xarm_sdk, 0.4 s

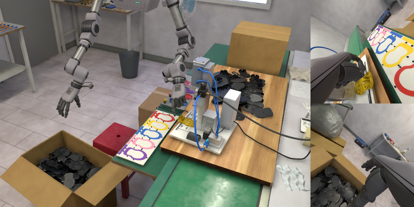R 641 -77 51, -1 -11 -99, 100 -9 0, 96, tips 15 -12 123, 26 105 124, 5 106 125, -16 106 122, -40 102 103. L 430 503 114, 3 34 -94, -99 -15 -8, 0, tips 33 -78 94, 26 -110 121, 5 -40 64, -11 -38 59, -27 -36 55. Base. Camera 1657 929 963, -77 -36 -53, -44 90 2
right.set_servo_cartesian([641.3, -76.7, 51.1, 179.8, 6.1, 84.8])
right.set_gripper_position(850)
right.move_thumb(15.0, -12.0, 123.1)
right.move_index(25.9, 105.4, 124.4)
right.move_middle(5.0, 106.3, 125.3)
right.move_ring(-16.1, 106.2, 121.7)
right.move_little(-39.7, 102.0, 103.2)
left.set_servo_cartesian([429.5, 503.3, 114.0, -174.9, 19.2, -79.9])
left.set_gripper_position(0)
left.move_thumb(33.1, -78.4, 94.0)
left.move_index(26.4, -109.9, 121.4)
left.move_middle(5.0, -39.8, 64.4)
left.move_ring(-11.2, -37.6, 58.7)
left.move_little(-26.8, -35.9, 55.5)
base.move(0.0, 0.0, 0.0)

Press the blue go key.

right.set_servo_cartesian([640.9, -76.5, 50.9, 179.8, 6.1, 84.8])
left.set_servo_cartesian([396.3, 521.2, 105.5, -168.1, 15.7, -67.4])
left.move_thumb(33.3, -78.8, 94.2)
left.move_index(26.1, -109.8, 121.4)
left.move_middle(5.0, -39.3, 64.5)
left.move_ring(-10.8, -37.6, 59.2)
left.move_little(-26.5, -36.1, 54.7)
base.move(-0.1, 0.0, 0.0)
